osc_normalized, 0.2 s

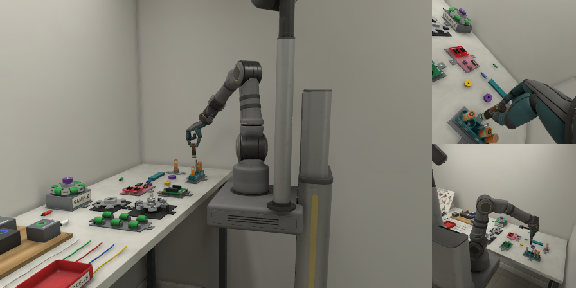R 359 -271 167, 0 0 -100, 100 -5 0, 6, tips 13 26 104, 13 52 105, 6 38 53. Base. Camera -125 1263 436, 24 -96 -16, -97 -24 0

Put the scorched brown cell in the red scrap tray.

[0.000, 0.005, 0.001, 0.000, 0.000, 0.000, 1.00, 0.000, 0.000, 0.000, 0.000, 0.000, 0.000, 0.000, 0.000, 0.000, 0.012, 0.204, 0.000]
